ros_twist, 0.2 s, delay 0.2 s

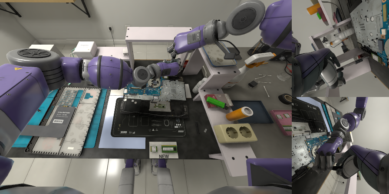R 539 -135 204, 58 8 -81, -15 99 -1, 6, tips 14 37 123, 24 56 125, 5 59 125, -10 43 55. L 552 -139 141, 92 -33 -21, 33 94 -4, 8, tips 17 -30 106, 18 -64 108, 7 -43 74, -10 -40 66. Base. Head 0 63. Camera 164 0 502, 46 0 -89, 0 -100 0

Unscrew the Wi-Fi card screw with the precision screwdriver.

right_twist: {linear: {x: 0.006, y: -0.003, z: 0.000}, angular: {x: 0.00, y: -0.01, z: 1.49}}
right_gripper: {position: 0.000}
right_thumb: {thumb_x: 0.000, thumb_y: 0.000, thumb_z: 0.000}
right_index: {index_x: 0.000, index_y: 0.000, index_z: 0.000}
right_middle: {middle_x: 0.000, middle_y: 0.000, middle_z: 0.000}
right_ring: {ring_x: 0.000, ring_y: 0.000, ring_z: 0.000}
left_twist: {linear: {x: 0.000, y: 0.000, z: 0.000}, angular: {x: 0.00, y: 0.00, z: 0.00}}
left_gripper: {position: 0.008}
left_thumb: {thumb_x: 0.000, thumb_y: 0.000, thumb_z: 0.000}
left_index: {index_x: 0.000, index_y: 0.000, index_z: 0.000}
left_middle: {middle_x: 0.000, middle_y: 0.000, middle_z: 0.000}
left_ring: {ring_x: 0.000, ring_y: 0.000, ring_z: 0.000}
cmd_vel: {linear: {x: 0.000, y: 0.000}, angular: {z: 0.00}}
head: {pan: 0.00, tilt: 0.00}
